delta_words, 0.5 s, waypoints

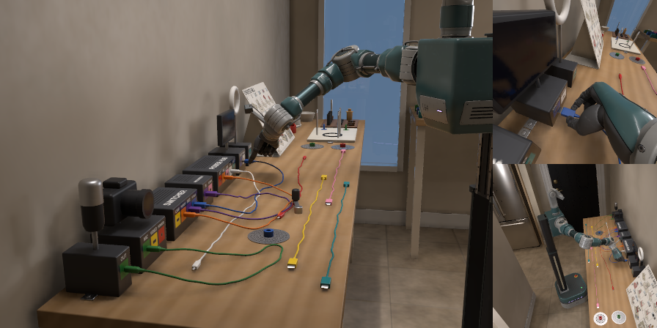R 13 398 1785, -48 87 14, 22 -3 97, 5, tips 16 33 124, 16 61 125, 7 45 62, -10 43 56, -22 42 51. Base. Camera 454, 0 23 97, 100 2 0

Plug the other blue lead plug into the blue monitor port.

R left 6 down 1 away 4 tipaway 0 close 5t501516495i502484494r500500500l500500500 B500500500
